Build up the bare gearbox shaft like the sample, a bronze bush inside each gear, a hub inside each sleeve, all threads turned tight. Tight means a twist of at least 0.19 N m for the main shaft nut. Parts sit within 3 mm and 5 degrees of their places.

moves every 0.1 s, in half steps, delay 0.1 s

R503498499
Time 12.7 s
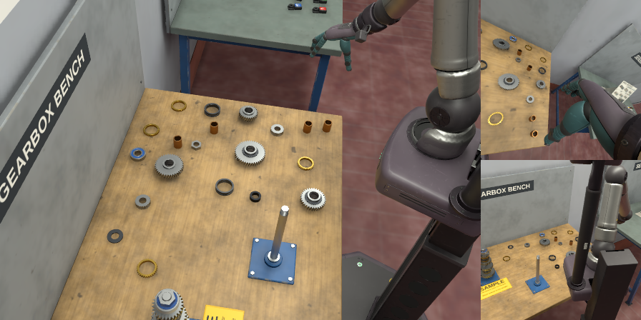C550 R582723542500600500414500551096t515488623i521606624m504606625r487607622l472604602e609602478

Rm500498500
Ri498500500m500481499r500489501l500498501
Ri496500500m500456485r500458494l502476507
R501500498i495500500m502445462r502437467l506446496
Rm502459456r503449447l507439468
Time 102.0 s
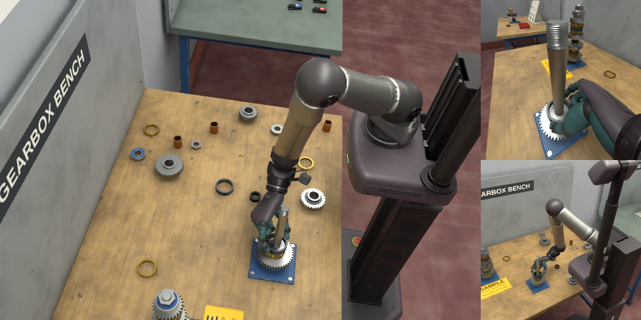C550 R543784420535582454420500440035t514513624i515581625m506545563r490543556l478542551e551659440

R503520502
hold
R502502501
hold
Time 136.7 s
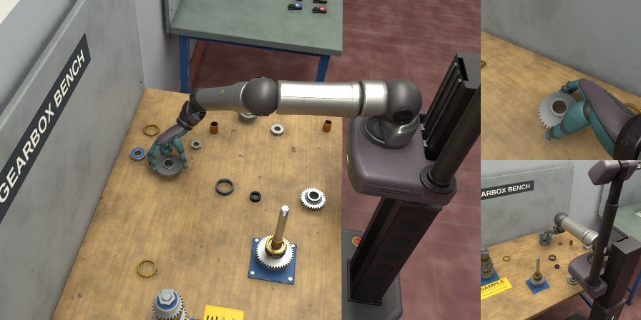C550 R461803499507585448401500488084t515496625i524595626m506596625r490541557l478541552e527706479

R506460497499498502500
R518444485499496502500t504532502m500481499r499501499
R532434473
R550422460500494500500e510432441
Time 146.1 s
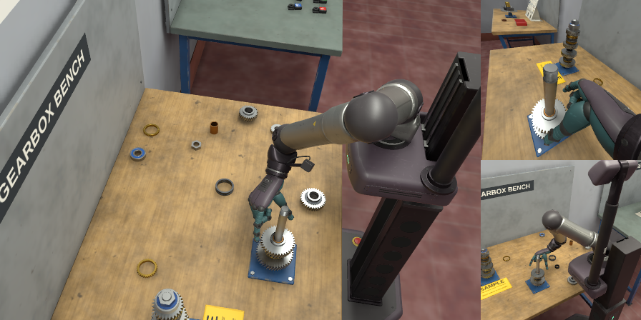C550 R539771424529587461420500440071t516488623i515605623m506544575r490540566l478539560e573659417

R486508587497518498500t500511501i500487501e433528530
R478514615495520497500t500512500i500489500e406544544
R474524634495520497500t499504500e388562559
R472534641495518497500t499505500e379574575
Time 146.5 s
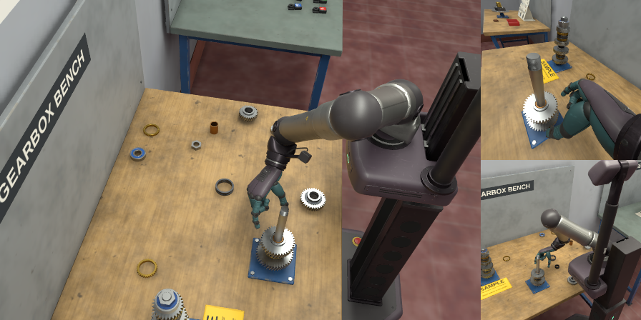C550 R537772434527587458416500446052t516500624i515591625m506544575r490540566l478539560e565663421

R474544642497516498500e381582587
R474550642497514498500e389586597
R476556639497512498500e399590608
R478560636497512498500e412590613
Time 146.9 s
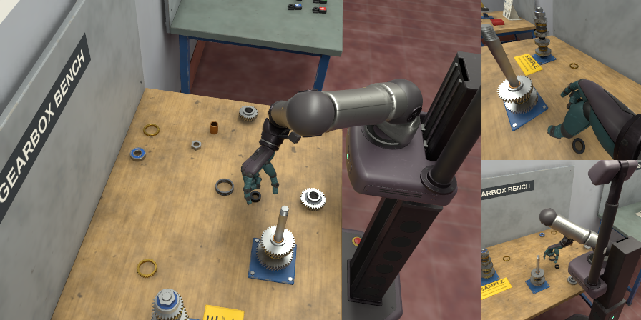C550 R532778457524585453411500454047t515505624i515589625m506544575r490540566l478539560e546675434

R482566624498510499500e429590604
R487568604498510499500
R493562570498508499500
R501548538
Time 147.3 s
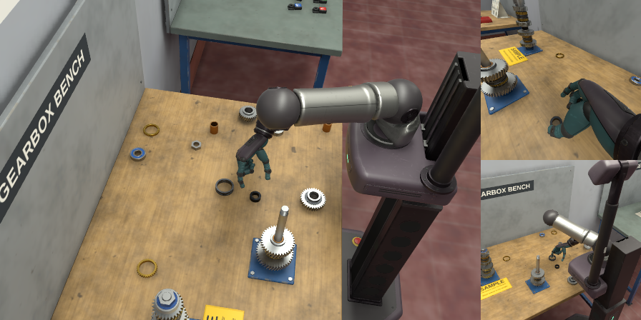C550 R529788477522584451409500459047t515505624i515589625m506544575r490540566l478539560e533690452

R502530515500504500500
hold
hold
hold
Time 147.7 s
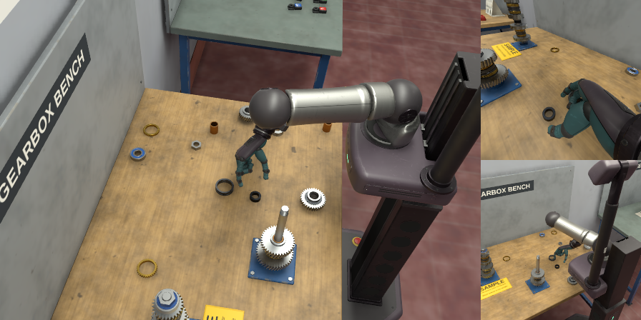C550 R528795482521584449408500462047t515505624i515589625m506544575r490540566l478539560e530696457

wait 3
R505510496t500504500i499494500
R508520491
R511534481t500504500i500494500
R512540477t500504500i500495500
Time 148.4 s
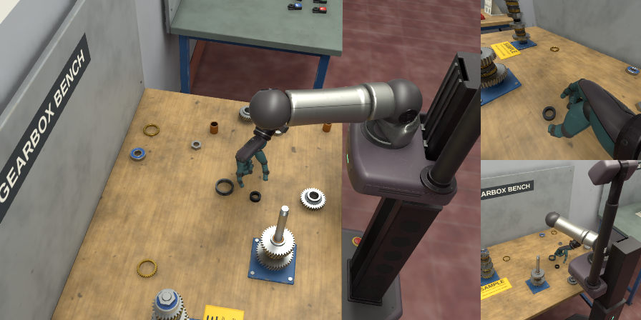C550 R529796481521584450407500462042t515507624i515585625m506544575r490540566l478539560e530696457

R513542475i500495500e501528491
R511538478t500504500i500495500e502530489
R510530483t500504500i500495500
R507522488i500495500
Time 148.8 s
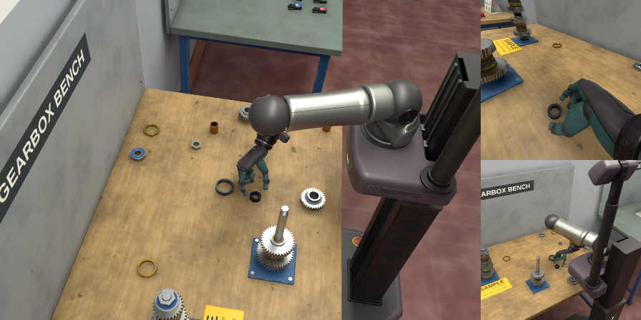C550 R530803477521584450407500462035t515511624i515579625m506544575r490540566l478539560e530700456

Rt500504500i500495500
Rt500504500i500495500
Rt500504500i500495500
Rt500505500i500495500
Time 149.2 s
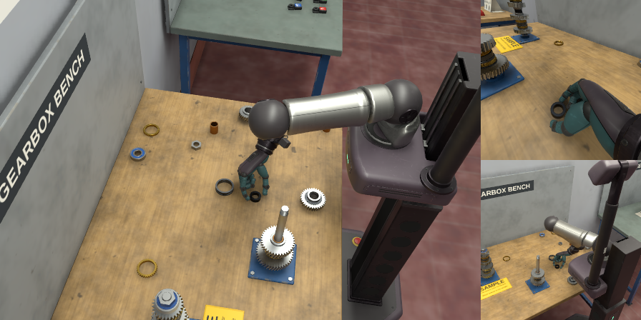C550 R531806476521584450407500462027t515516624i515573625m506543574r490540566l478539560e530703455

Rt500505500i500495500
Rt500505500i500495500
Rt500505500i500498500
Rt500503499i500496499
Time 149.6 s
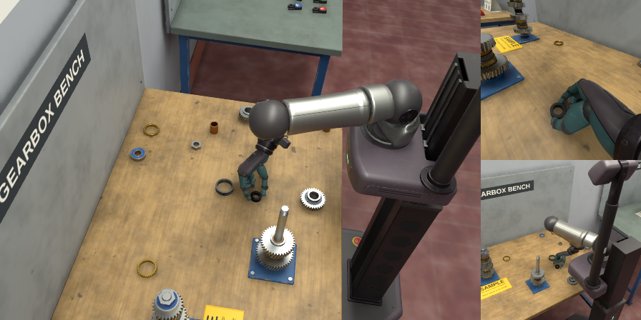C550 R531806476521584450407500462021t515521625i515569626m506543574r490540566l478539560e530703455

Rt501508498i501491497m500500498r500500498l500501498
Rt501513497i502485496m500500497r500500497l501500497
Rt501514497m500500497l501501497
Rt501515497m500500497r500500497l501501497
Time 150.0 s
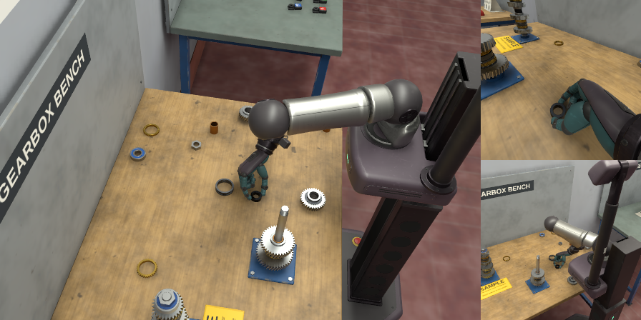C550 R531806476521584450407500462019t515522624i515567625m506544573r490541564l478539558e530703455

R503490499m500500497r500500497
R503476499m500500497l500500498
R502452492m500500497r500500497l500500498
R502428480500498500500e516438470
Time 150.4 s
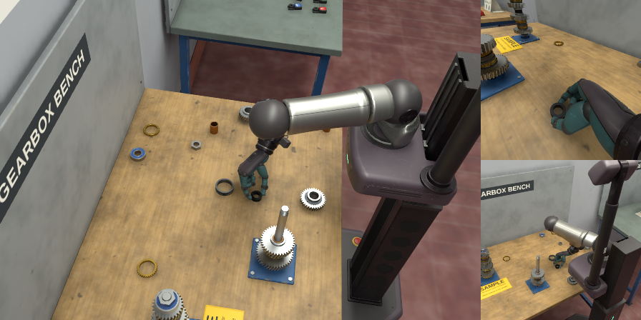C550 R531805475521584450407500462018t515522624i515567625m506544569r490540561l479540555e531702455

R505406464500496500500m500500497r500501497l500501498e528418449
R507390446500494500500e543402435
R509382433500494500500m500500497r500501498l500501498e558388430
R511380427500494500500e573380424
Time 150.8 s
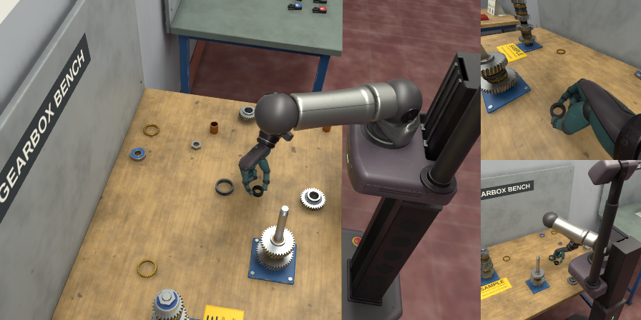C550 R531792471521584450408500461018t515522624i515567625m506544565r490541558l478541552e534690448

R513380427498494499500e583378431
R513380427498494499500m500501499r499501499e596378436
R512380428498494499500e610378444
R514378429498492499500e624378452
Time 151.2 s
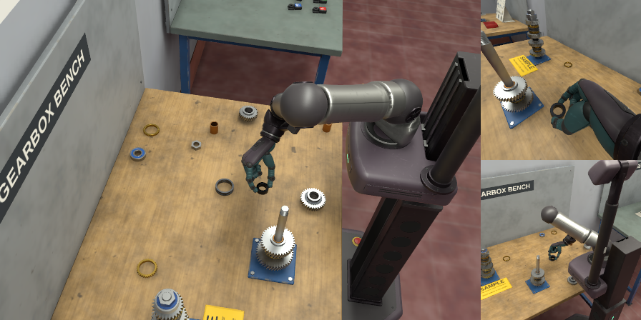C550 R533772459523584451409500458018t515522624i515567625m506544563r490542557l478541551e547670436

R516378430499492502500e635380464
R519376432499492502500e645384479
R522376436500490500500e655388494
R526376436498488499500e660398509
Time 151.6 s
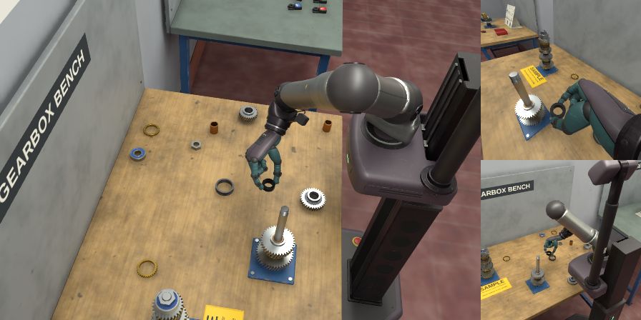C550 R535753447525584452411500454019t515522624i515567625m506545563r489542556l478541551e568650429

R528388429498486499500e658414517
R531410412498482499500e646436517
R530446402500482500500e614464505
R527486400500482500500e572492489
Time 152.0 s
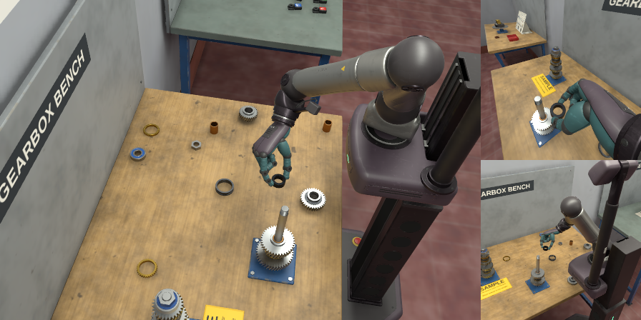C550 R539735436528584454415500448019t515522624i515567625m506545563r489542556l478541551e593635430

R520516419500486500500e530510476
R511532446498490499500e500520472
R506528474
R502518492
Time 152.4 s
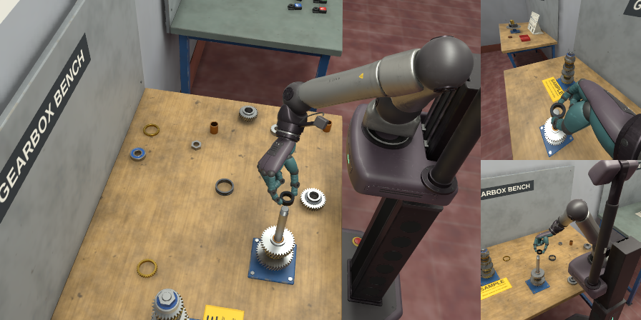C550 R543734421533584457420501440019t515522624i515567625m506545563r489542556l478541551e602635428

hold
R502502501499500502500
hold
hold
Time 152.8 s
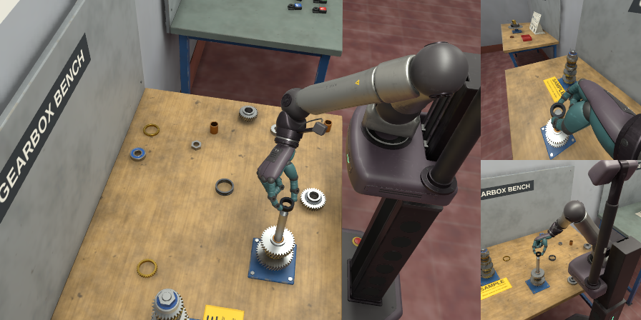C550 R543737420533584456420500440019t515522624i515567625m506545563r489542556l478541551e600637426

R500506500501500503500
R499514502
R499524502
R499528502499500502500
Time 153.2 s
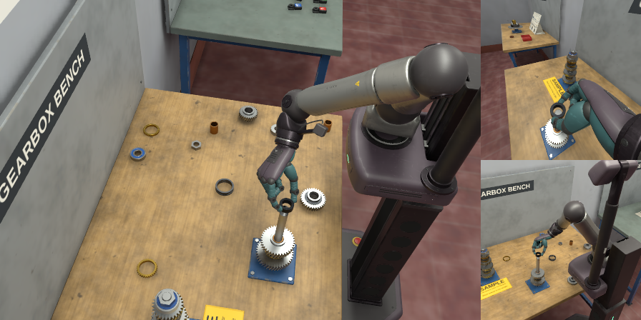C550 R542738420532584457420500440019t515522624i515567625m506545563r489542556l478541551e600637426

R499536502
R501544503
R501562503e451550464
R503578502e440566455
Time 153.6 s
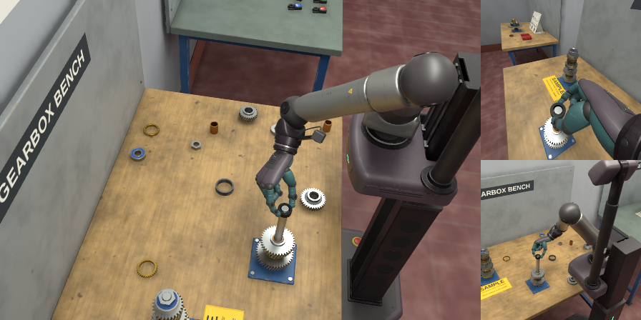C550 R542743420532584456420499440019t515522624i515567625m506545563r489542556l478541551e595641423

R502600501e427584450
R502612501e421596453
R502612501e426600461
R502602501e438594468
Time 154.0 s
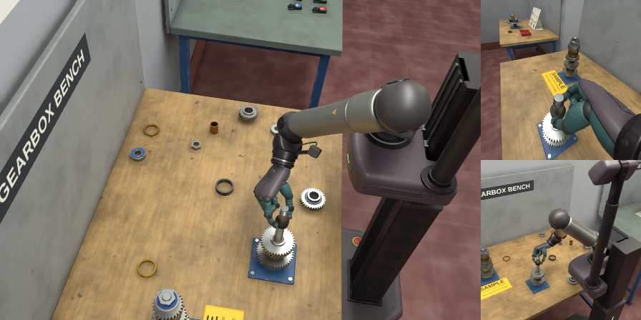C550 R542758420532584457420499439019t515522624i515567625m506545563r489542556l478541551e584653416

R502580501
R503556502
R503532502
hold
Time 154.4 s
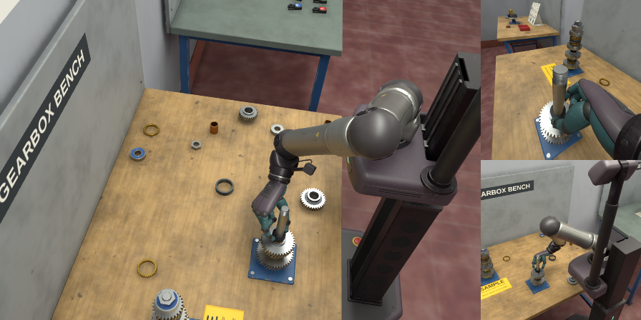C550 R542772420532584456420499440019t515522624i515567625m506545563r489542556l478541551e575666412

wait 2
R502502501t501511498i501491498
R501500503t500504499i500497499
R494484510t500499500i500501500
R488462521t499497500i500503500
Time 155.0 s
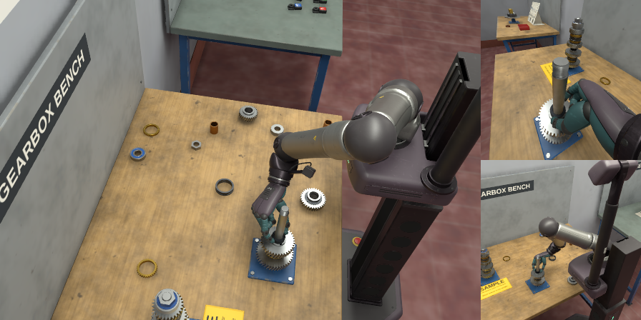C550 R542774420532584456420499440019t516522624i515567625m506545563r489542556l478541551e574667411

R479442532t499495500i500505500e504460521
R476434541t500486500i500517500m500499505r500500503l500500503e502458524
R472448555t500489500i500515500m500498507r500499504l500499503e482474527
R466466573500502500500m500498507r500498507l501498506e456494535
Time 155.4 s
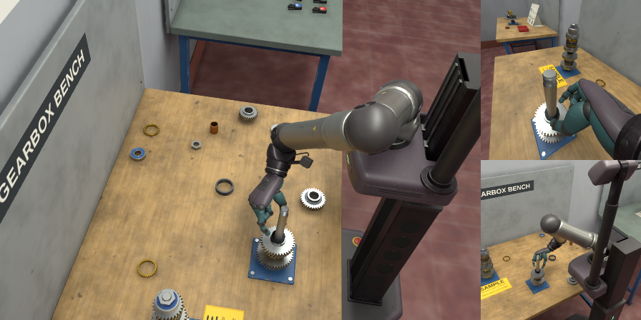C550 R539767424532584456420499440029t515515624i515575625m506544564r490542557l478541552e574662414

R458488598500504500500i500503500m500500506e423520543
R451504618498506499500m500501504r500499505l500500503e400538555
R448514632498506499500m500501503r500500502l500500502e389550566
R447520636498506499500r500500502e388556575
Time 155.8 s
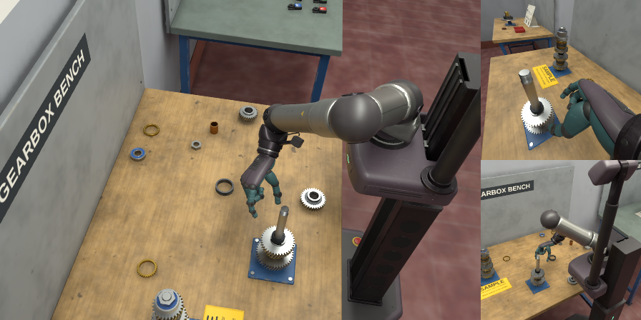C550 R533764437531584456419499441041t515508624i515585625m506543573r490540564l478540557e565663420

R449522637498506499500e393558586
R451526638498508499500l501500501e401560592
R451528638500508500500
R452528639500510500500
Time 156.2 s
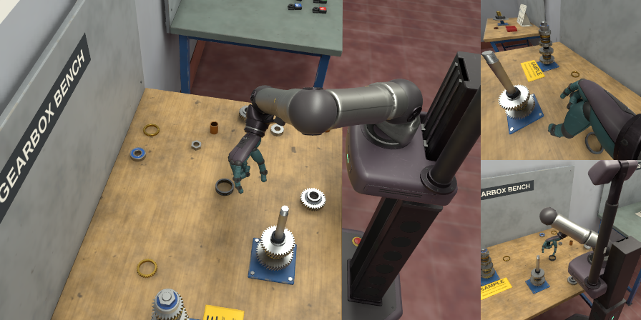C550 R524767459530584454417499444042t515508624i515585625m506543574r490540566l478539559e547673434

R460526639499512497500
R466526640499518497500e443524631
R467524641499516497500
R465522642498514499500
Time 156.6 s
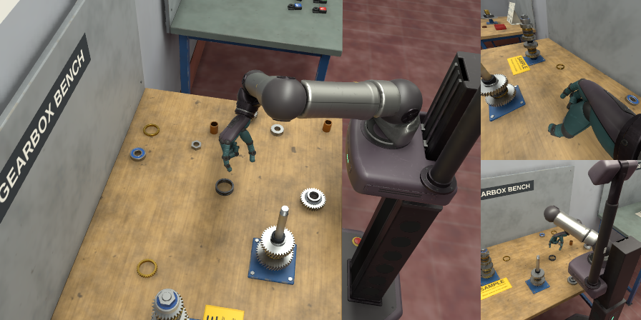C550 R516772481528583452414500449042t515508624i515585625m506543574r490540566l479540559e535680452

R460524642500510500500
R459524641500508500500
R455526638500508500500e482558620
R455526638
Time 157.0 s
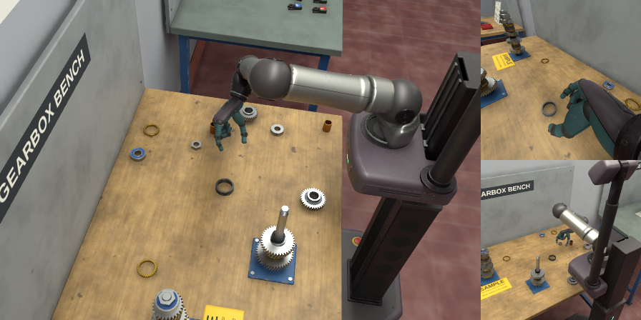C550 R510776504525582449410500455042t515508624i515585625m506543574r490540566l479540559e529686473

R453530637500506500500
R454530636
R454532636499506502500
R456534632499506502500
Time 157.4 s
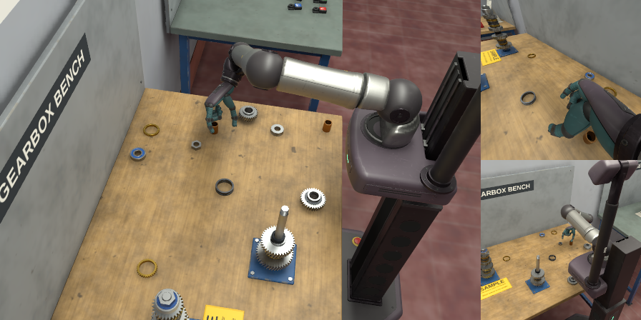C550 R502780526524582448409500458042t515508624i515585625m506543574r490540566l479540559e529695493

R457536623
R463538606502506501500
R473536577
R484532546502506501500
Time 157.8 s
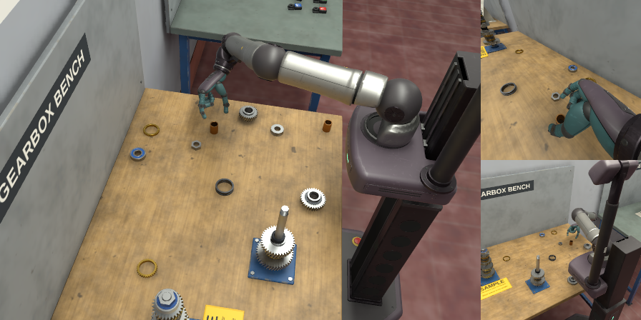C550 R495786546523582447408500460042t515508624i515585625m506543574r490540566l479540559e534706514

R493522519
hold
hold
hold
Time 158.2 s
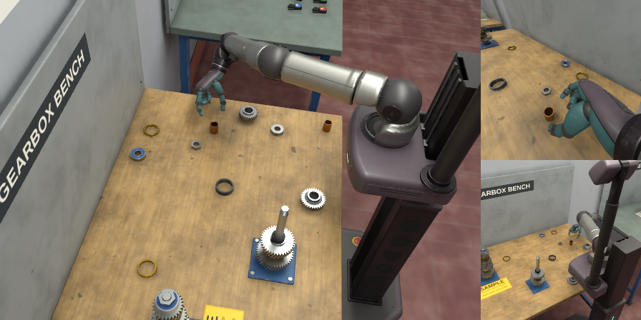C550 R493791552522582447407500462042t515508624i515585625m506543574r490540566l479540559e538711521

hold
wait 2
R504508493t500505500i500494500
R505518487
R509532480t500505500i500495500
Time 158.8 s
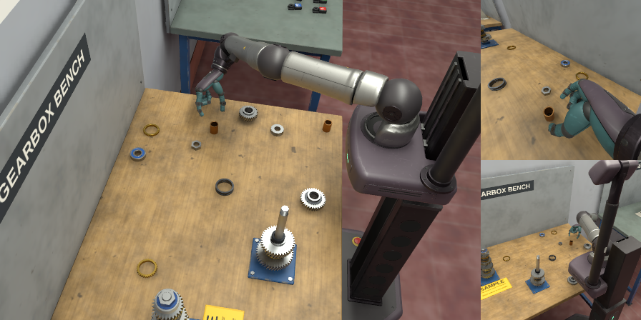C550 R493791552522582447407500462038t515510624i515582625m506543574r490540566l479540559e538711521

R511538474t500504500i500495500
R512540472t500503500i500495500
R511536474t500503500i500495500
R509528480t500504500i500495500
